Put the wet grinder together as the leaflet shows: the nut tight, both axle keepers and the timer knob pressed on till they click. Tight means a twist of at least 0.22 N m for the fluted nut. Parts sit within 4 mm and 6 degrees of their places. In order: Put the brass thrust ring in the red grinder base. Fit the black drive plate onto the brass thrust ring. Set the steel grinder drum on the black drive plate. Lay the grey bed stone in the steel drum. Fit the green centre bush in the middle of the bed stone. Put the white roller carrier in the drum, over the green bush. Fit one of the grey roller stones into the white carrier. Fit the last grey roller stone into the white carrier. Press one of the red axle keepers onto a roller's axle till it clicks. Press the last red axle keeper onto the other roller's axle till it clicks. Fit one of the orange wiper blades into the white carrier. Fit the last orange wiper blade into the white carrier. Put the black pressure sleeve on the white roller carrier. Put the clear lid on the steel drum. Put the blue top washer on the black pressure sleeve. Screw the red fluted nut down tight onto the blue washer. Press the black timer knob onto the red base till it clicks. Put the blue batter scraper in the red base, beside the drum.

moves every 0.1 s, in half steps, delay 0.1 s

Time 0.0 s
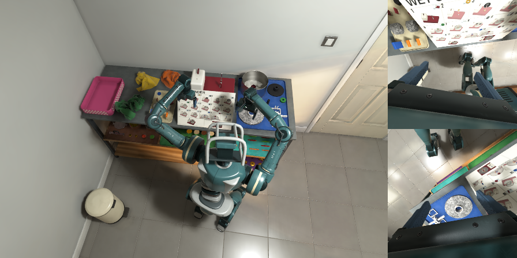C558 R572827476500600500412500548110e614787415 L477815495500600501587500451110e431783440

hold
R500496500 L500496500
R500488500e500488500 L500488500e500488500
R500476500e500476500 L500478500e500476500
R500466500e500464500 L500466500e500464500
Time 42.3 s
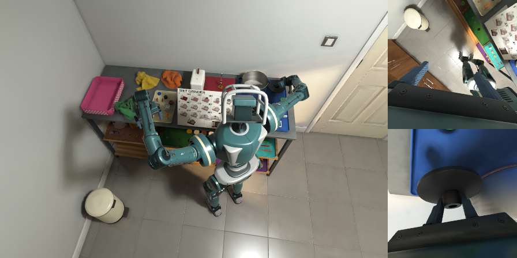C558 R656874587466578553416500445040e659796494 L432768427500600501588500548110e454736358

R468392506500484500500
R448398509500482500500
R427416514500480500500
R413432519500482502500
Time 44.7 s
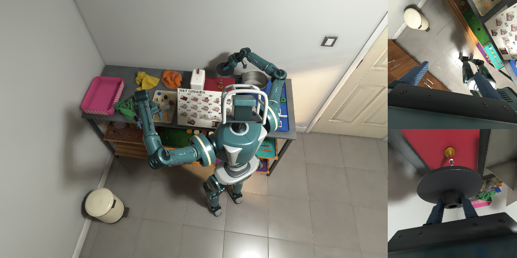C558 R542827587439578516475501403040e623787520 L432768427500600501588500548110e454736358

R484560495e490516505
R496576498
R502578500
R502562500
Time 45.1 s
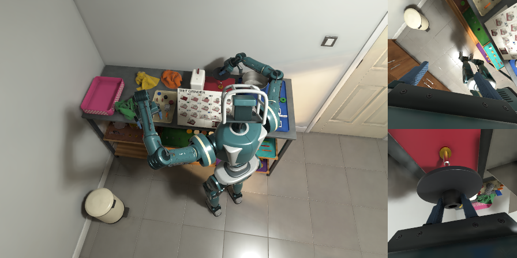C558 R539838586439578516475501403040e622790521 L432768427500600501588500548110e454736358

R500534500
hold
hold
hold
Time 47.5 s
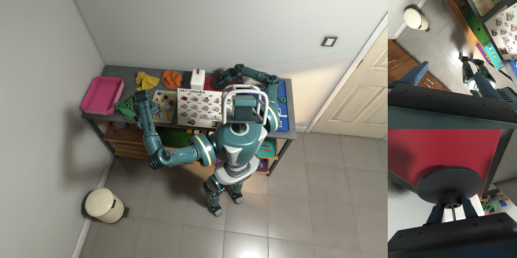C558 R539865586439578515476500403040e618802521 L432768427500600501588500548110e454736358

R500548498
R500528498
R500514500
hold
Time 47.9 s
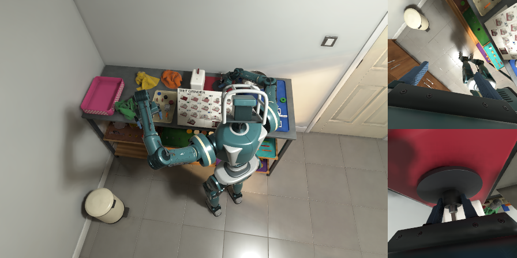C558 R539872586439578515476500403040e617806521 L432768427500600501588500548110e454736358

hold
hold
R498502498500500500512
hold
hold
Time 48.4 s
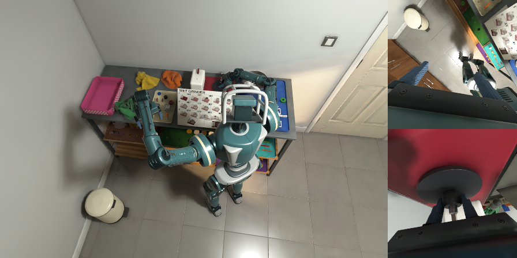C558 R539872585439578515476500403045e616806521 L432768426500600501588500548110e454736358

hold
R508490500
R522472495
R540454492
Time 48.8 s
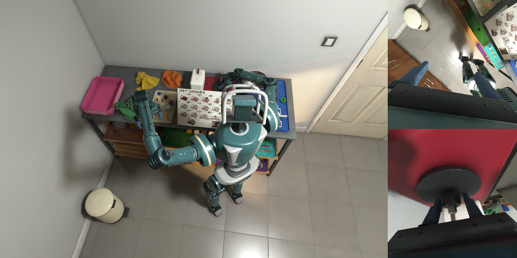C558 R540871585439578515476500403052e617806521 L432768427500600501588500548110e454736358

R549442487500500498500
R565444482498496492500
R584456471495492480500
R598468464494488470470
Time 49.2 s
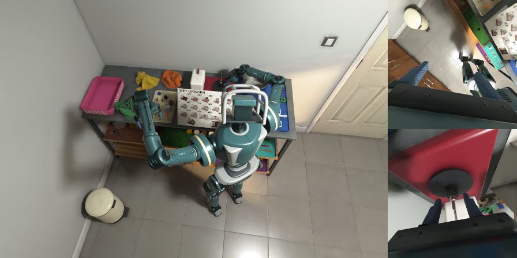C558 R552860582442580514477501403052e628799518 L432768426500600501588500548110e454736358

R604472462494486466500
R608478461492486466500
R612486459492486464500
R612496461494486464500
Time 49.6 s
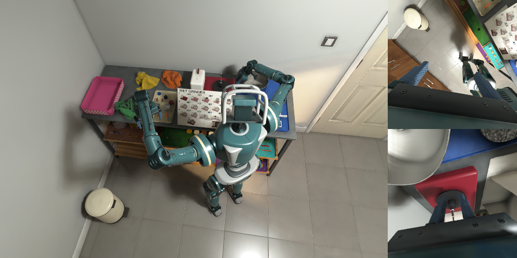C558 R576854573464593505487501401023e641791511 L432768426500600501588500548110e454736358

R612504461496486464500
R610514461496486466500
R610520461496486466500
R598520468496488470500
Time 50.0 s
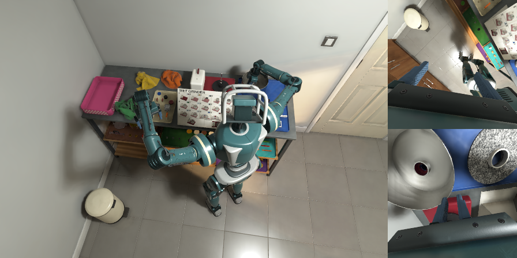C558 R596856566484599501495501400022e648790506 L432768426500600501588500548110e454736358

R577516473498490474500
R547510483499494484500
R522504493
hold
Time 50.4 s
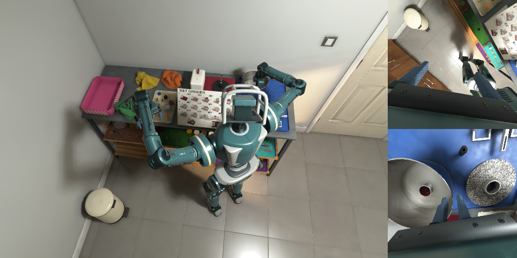C558 R610859561499600500501500400022e653791501 L432768426500600501588500548110e454736358

hold
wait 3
R498502500
hold
hold
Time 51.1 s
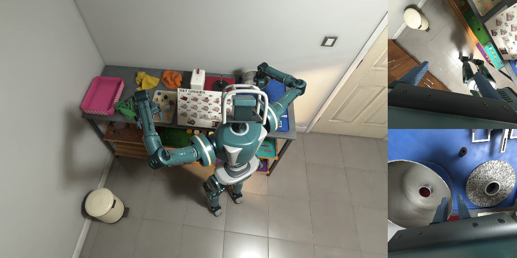C558 R610859561499600500501500400022e653791501 L432768426500600501588500548110e454736358

hold
R504514502500500498500
R506530504e496500506
R506542502e494502506
R502544502e494504506
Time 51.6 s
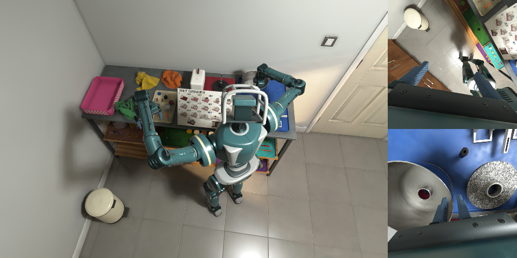C558 R611864562500600499501499400022e652791502 L432768427500600501588500548110e454735358

R500542500e492506508
R500536500
R500522500
hold
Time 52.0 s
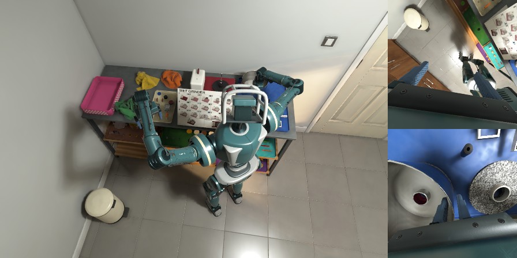C558 R611871562500600499501499400022e651792503 L432768427500600501588500548110e454736358

hold
R500500500502500500478
hold
hold
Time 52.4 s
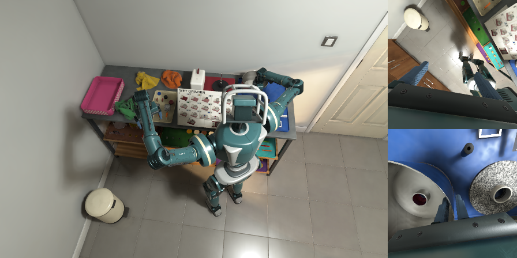C558 R611872562500600500501500400013e651792503 L432768427500600501588500548110e454736358

hold
hold
hold
R498476500
R498452500
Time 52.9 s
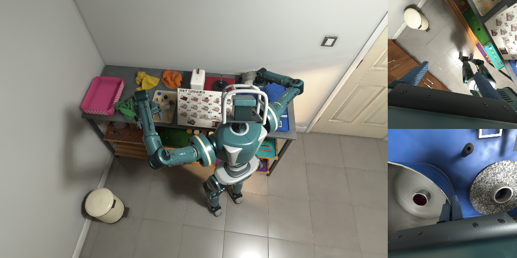C558 R611872562500600500501500400003e651792503 L432768427500600501588500548110e454736358

R494430504
R490418503504498500500
R474408504504490500500
R456404505504484502500
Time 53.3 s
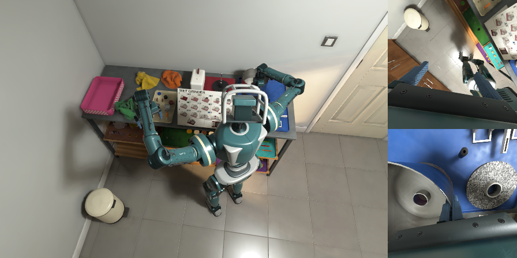C558 R610860561501600498502498400003e652790502 L432768427500600501588500548110e454736358

R442396505506480502500
R438392506506480502500
R438392504504480502500e471468522
R440396504504480502500e465462524
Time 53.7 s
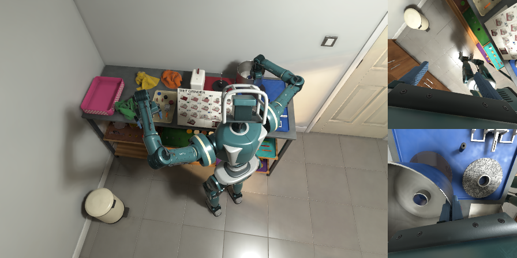C558 R600840562501600498514498401003e648786505 L432768427500600501588500548110e454736358

R440396504506480500500e463462522
R438396504506480500500e455460525
R428404504504478502500e447460525
R416420505504478502500e437460526
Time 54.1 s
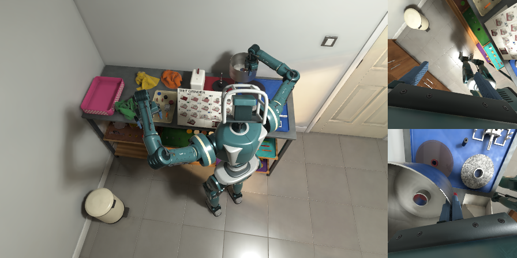C558 R586816562502600498530498405003e636776513 L432768427500600501588500548110e454735358

R402450504504478502500
R392478502504478502500
R400506502504478502500
R420524503504484502500
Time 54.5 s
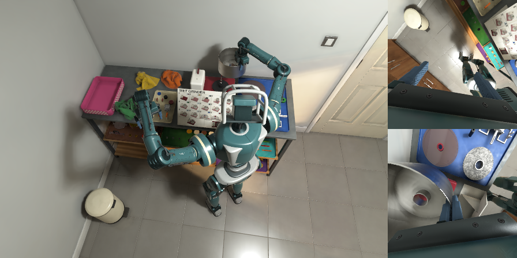C558 R568808563501600498544497410003e624771518 L432768427500600501588500548110e454736358

R444538501504492504500
R462548502
R482564501
R496582500504500502500
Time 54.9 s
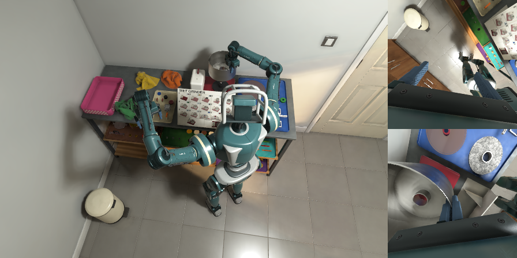C558 R555816563501600498551498414003e615773521 L432768427500600501588500548110e454736358

R502594498
R502596500
R500582498e510530501
R500562500e504518502
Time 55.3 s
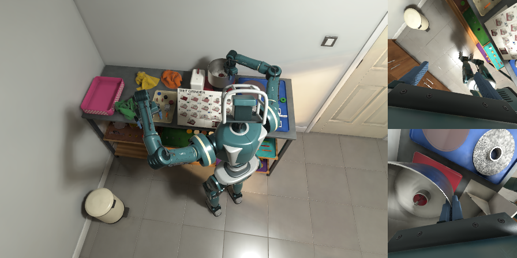C558 R555835563501600499551498414003e616781522 L432768427500600501588500548110e454736358

R500532500
hold
hold
hold
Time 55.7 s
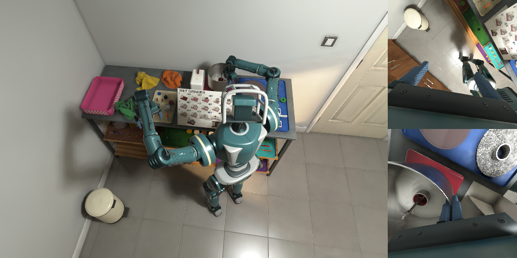C558 R555844563501600498551498414003e616784522 L432768427500600501588500548110e454736358

R500494500504500504500
R500496500506500504500
R500508502508500506500
R500520502510500505500
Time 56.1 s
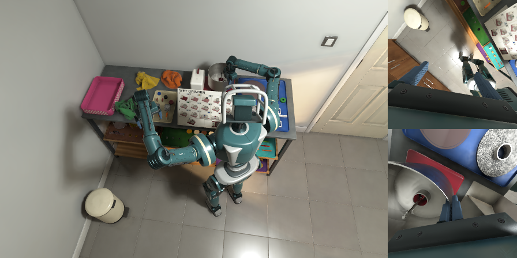C558 R555845563500600500551500414003e617784522 L432768427500600501588500548110e454736358

R502524500
R500520500
R500526500
R498532500504500504500
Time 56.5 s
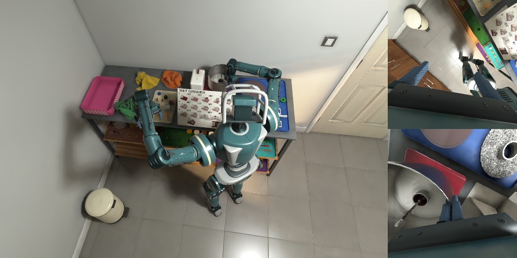C558 R555851563499600502551502414003e618787522 L432768427500600501588500548110e454736358

R498530502
R498520502
R498510502
hold
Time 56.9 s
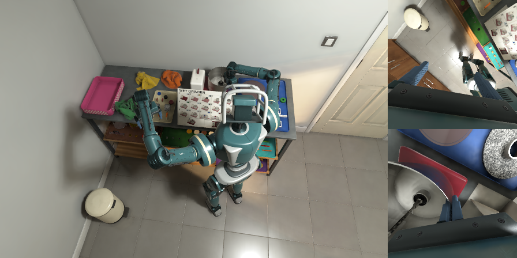C558 R555856563499600502551502414003e618789522 L432768427500600501588500548110e454736358

hold
hold
R498500502500500500520
hold
hold
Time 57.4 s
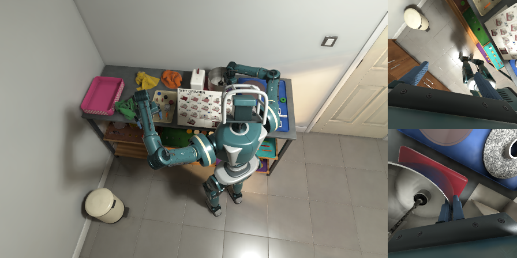C558 R555856564499600502551502414011e617789522 L432768426500600501588500548110e454736358

hold
hold
hold
R500488500
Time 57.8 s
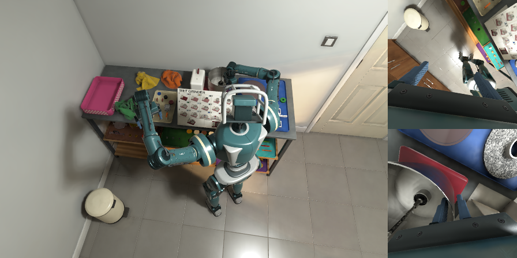C558 R555856564499600502551502414023e618789522 L432768427500600501588500548110e454736358

R502462500
R512440495502498500500
R527434488502498498500
R555444477504496494500
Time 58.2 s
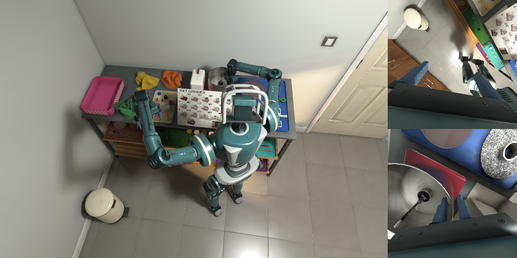C558 R556848563499600503551503414023e619787521 L432768427500600501588500548110e454736358

R582462467504492492500
R602478458505490490540
R605494452505490488540
R595516446507488488540
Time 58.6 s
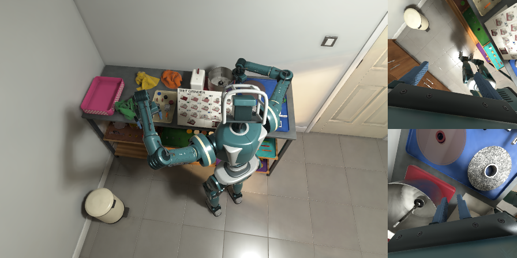C558 R576840554506600508557503418032e638784513 L432768426500600501588500548110e454736358

R582542439507488488540
R562564436507488488500
R544580435507490488500e540516466
R532588438507490490500
